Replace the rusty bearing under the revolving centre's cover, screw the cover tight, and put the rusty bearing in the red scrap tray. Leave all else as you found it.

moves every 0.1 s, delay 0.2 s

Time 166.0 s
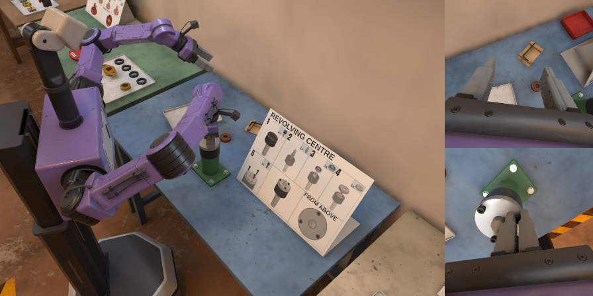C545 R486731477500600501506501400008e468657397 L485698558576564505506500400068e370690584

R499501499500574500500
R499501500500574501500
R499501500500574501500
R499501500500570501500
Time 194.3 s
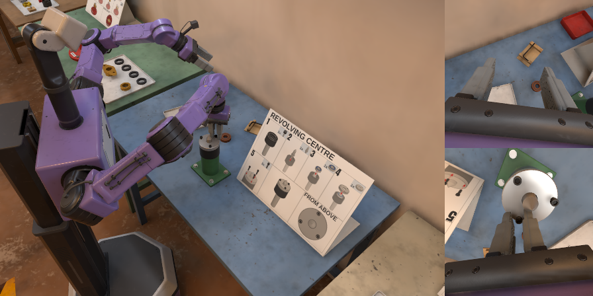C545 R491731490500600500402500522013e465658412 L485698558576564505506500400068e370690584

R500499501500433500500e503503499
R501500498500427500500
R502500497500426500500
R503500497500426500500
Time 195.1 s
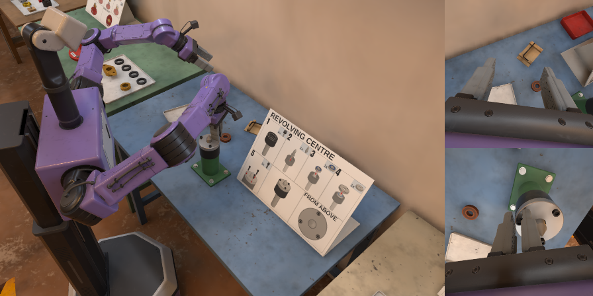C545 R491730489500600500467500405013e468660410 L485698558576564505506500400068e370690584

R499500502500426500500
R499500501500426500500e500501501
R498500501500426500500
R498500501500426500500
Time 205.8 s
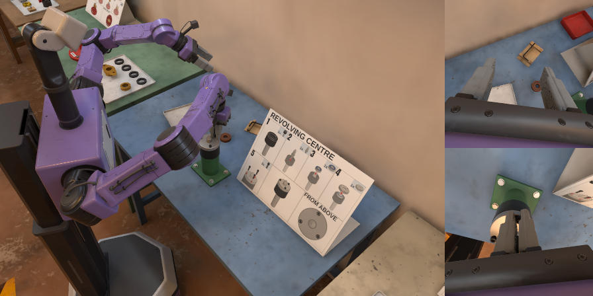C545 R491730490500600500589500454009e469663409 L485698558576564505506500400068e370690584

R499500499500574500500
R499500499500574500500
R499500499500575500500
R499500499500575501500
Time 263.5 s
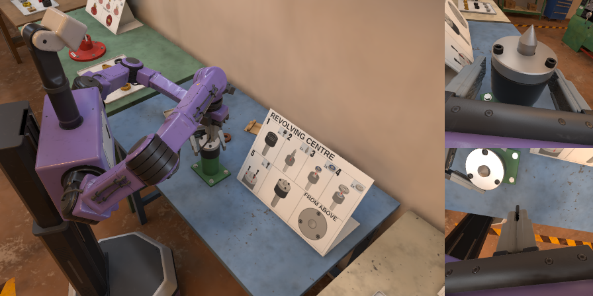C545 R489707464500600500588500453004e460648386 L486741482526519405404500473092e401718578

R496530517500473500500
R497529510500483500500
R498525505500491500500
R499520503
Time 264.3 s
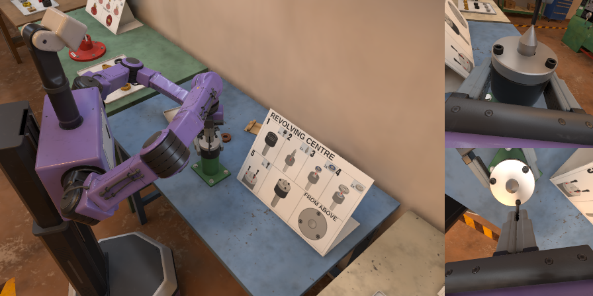C545 R486720475500600499600500500004e465654395 L486741482526519405404500473074e401718578

R500503500
R500507500501501500500
R500509499
R500508499
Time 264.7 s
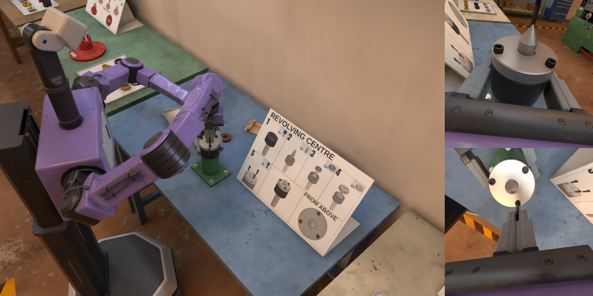C545 R486721475500600499600500500004e465654395 L486741482526519405404499473074e401718578

R500506499
R500505500500501500500
R500504501500508500500
R499503500500516500500
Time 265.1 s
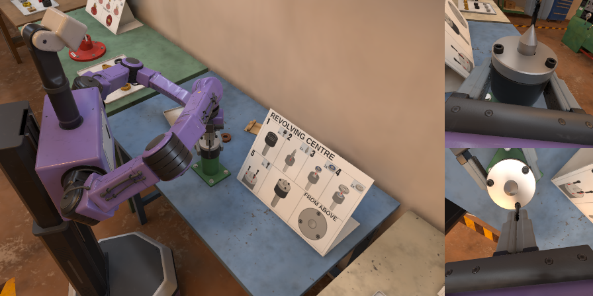C545 R486724475500600500600500499004e466655394 L486741482526519405404499473074e401718578

R499503501500522500500
R499503501500524500500
R499503501499524500500e497496503
R499501501500524500500
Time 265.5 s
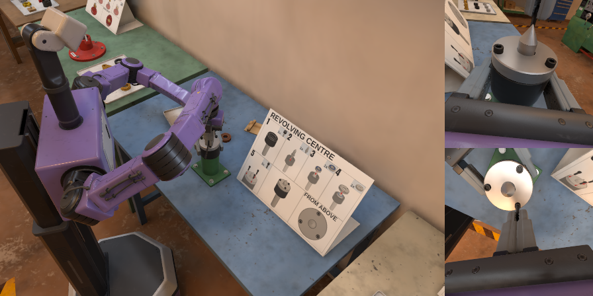C545 R485724475500600501598500481004e466655394 L486741482526519405404499473074e401718578

R499501501500524500500
R499501501500524500500
R499501501500525500500
R499501501500525500500
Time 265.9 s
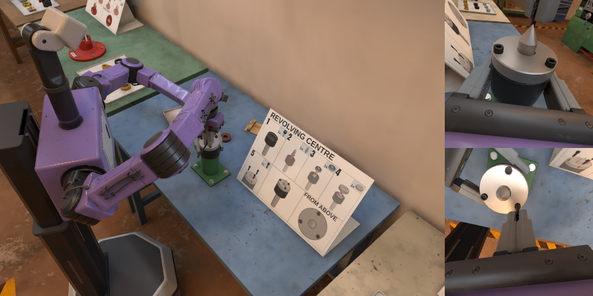C545 R485724475500600500589500455004e465654395 L486741482526519405404499474074e401718578

R499501501500526500500
R500501501500524500500
R500501501500518500500
hold
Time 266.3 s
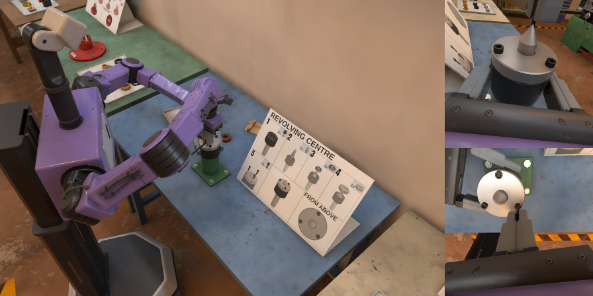C545 R484724476499600500573501432005e465653395 L486741482525519405403499474074e401718578

hold
hold
R501501499500497499500
R501501499500492499500
R502501499500488499500
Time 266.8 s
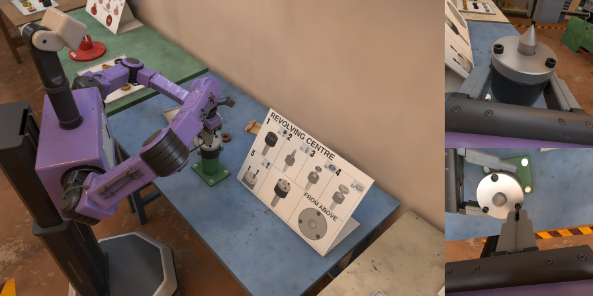C545 R484724476499600500565501424005e465653396 L486741482525519405403499474074e401718578

R502501499500487500500
R502500499500490500500
R501498499
R501496500
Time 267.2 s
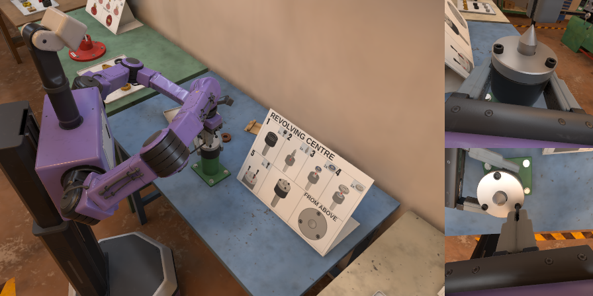C545 R484724476500600500573500432004e465653395 L486741482526519405403499474074e401718578

R501493500500499499500
R505489500500495499500
R509488500500490500500
R513490502500485500500
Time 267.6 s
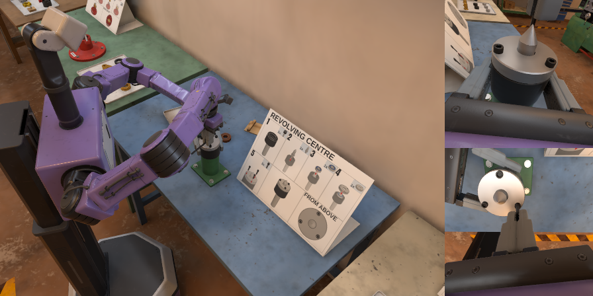C545 R484723475500600500577500436004e465653395 L486741482526519405403499474074e401718578

R515495505500482500500
R515498510500479500500
R514499514500477500500
R511499517500476500500
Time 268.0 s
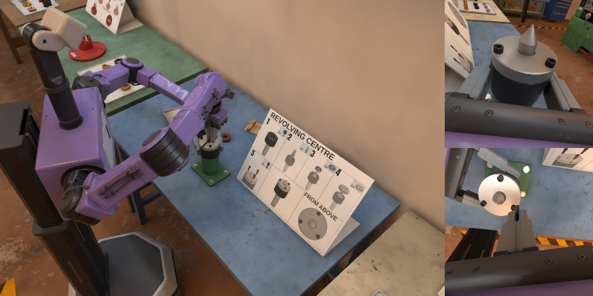C545 R488720476500600500585500448004e465653396 L486741482526519405404499474074e401718578

R507500518500477500500
R502501518500478499500
R498502516500479500500
R495502513500482500500
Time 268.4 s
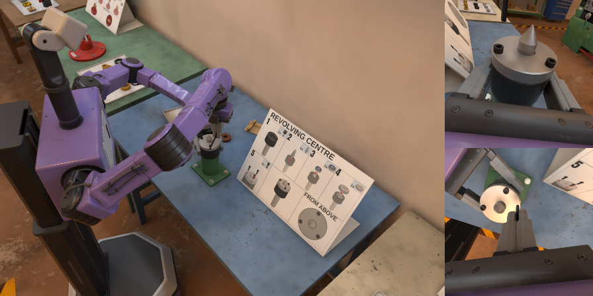C545 R492720481499600500596500474004e466655402 L486741482526519405404499474074e401718578

R495501510501486500500
R496501506501491500500
hold
hold
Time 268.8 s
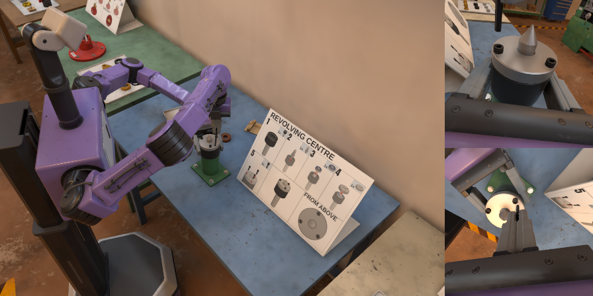C545 R491720487500600500600500496004e466657407 L485741482526519405404499474074e401718578

hold
R500504499
R500508499
R500510499
R500508500
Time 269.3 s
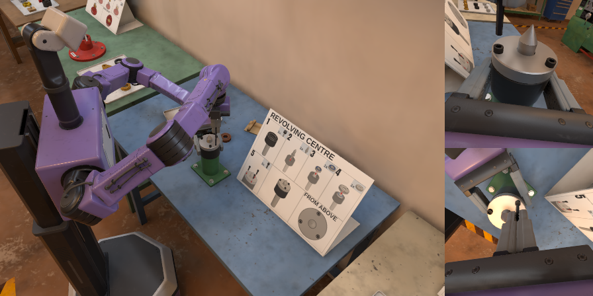C545 R491721487500600500600500500004e466657407 L485741482526519405404499474074e401718578

R500506500
R500505500500502499500
R499504500500508500500e498497502
R499504500500516500500e498497502
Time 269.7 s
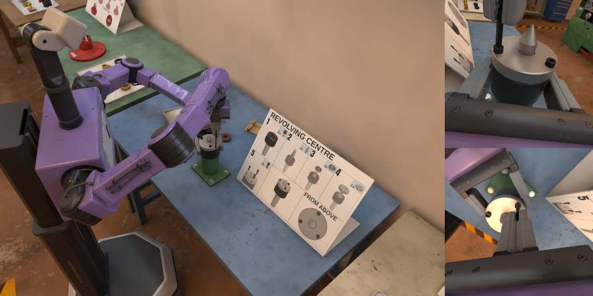C545 R491724487500600500600500500004e467658407 L485741482526519405404499474074e401718578

R499504500499522500500
R499503500499524500500
R499502501500524500500
R499501500500524500500
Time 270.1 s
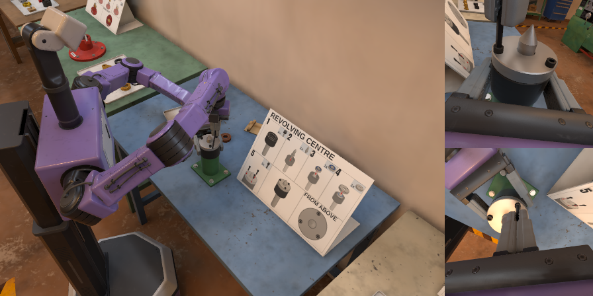C545 R491724487500600500599500485004e466657407 L485741482526519405404499474074e401718578

R499501501500524500500
R499501501500524500500
R499501501500525500500
R499501501500525500500
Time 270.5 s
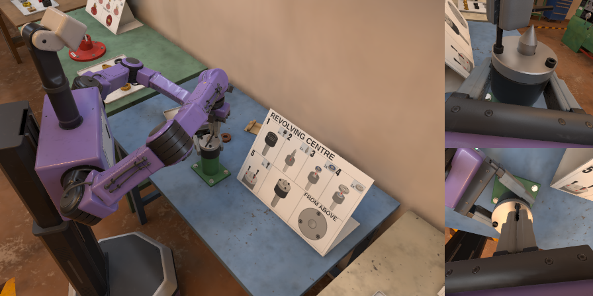C545 R490724487500600500591500458004e466657408 L485741482526519405404499474074e401718578

R499501501500526500500
R499501501500524500500
R500501500500518499500
R500501500
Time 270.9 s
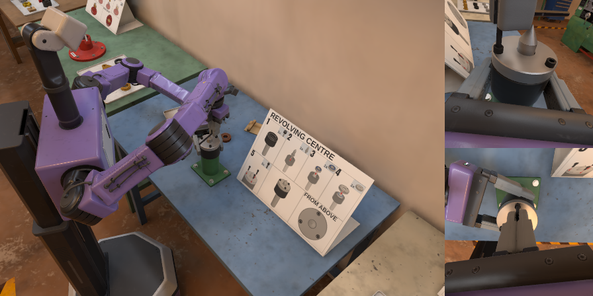C545 R489724488499600500575501434004e466657408 L485741482525519405403499474074e401718578

hold
hold
R501501500500497500500
R501501499500492500500
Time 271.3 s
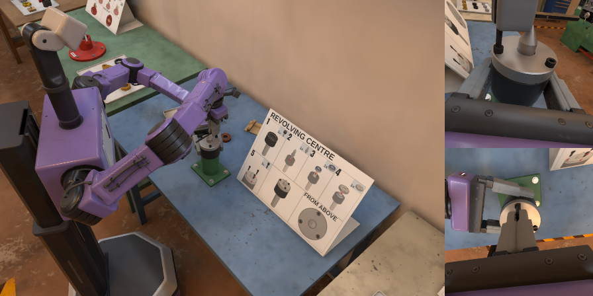C545 R489724488500600500565500424005e465656408 L485741482525519405403499475074e401718578

R501501499500488500500
R501501499500486500500
R501500499
R501498499
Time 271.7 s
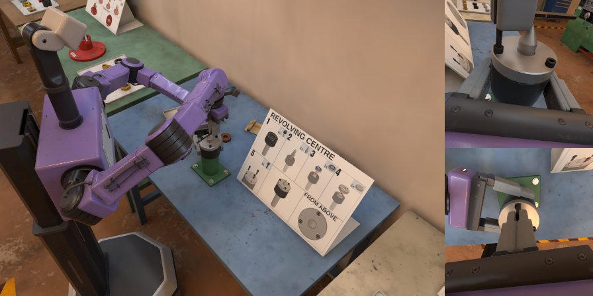C545 R489724488500600500572501430004e466657408 L485741482525519405403499474074e401718578

R501496500
R500493500500498499500
R498489503500494499500
R495488506500489499500
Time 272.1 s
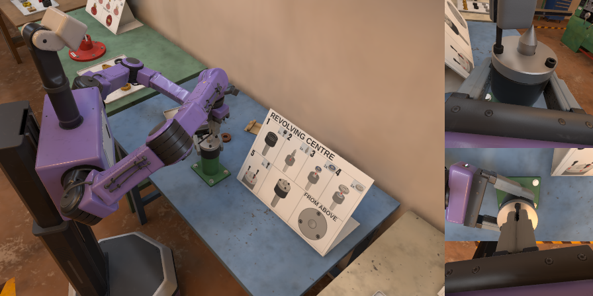C545 R489724488499600500576501435004e466657408 L485741482525519405403499474074e401718578

R492490508500485500500
R489495508500482500500
R486498506500480500500
R483499503500478500500
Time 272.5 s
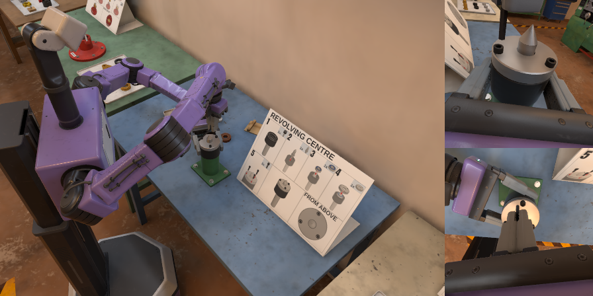C545 R488720490500600500584500446004e465655409 L485741482525519405403499474074e401718578

R482499498500477500500
R482500494500476501500
R485500491500477501500
R488501489500479501500e499495489
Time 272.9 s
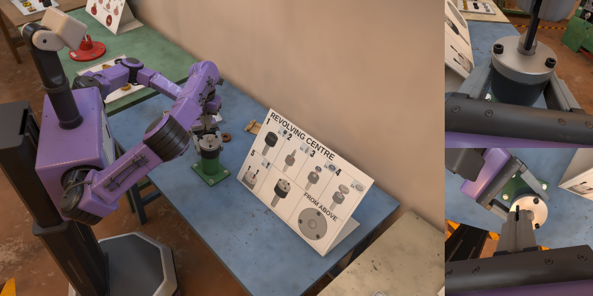C545 R482720490501600500595500470004e464655409 L485741482525519405403499474074e401718578

R493501488500482500500e499495489
R496502489500486500500
R498502493499491500500
R499501496
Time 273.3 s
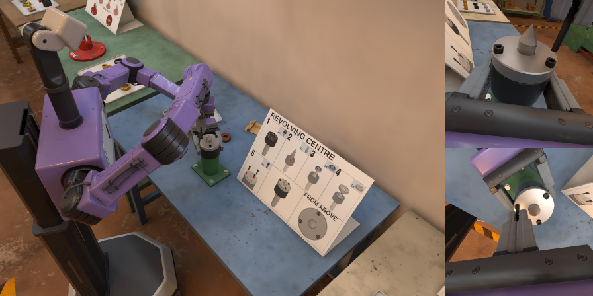C545 R478720487500600501600500494004e464653405 L485741482526519405403499474074e401718578

hold
hold
hold
R500504500
R500507500
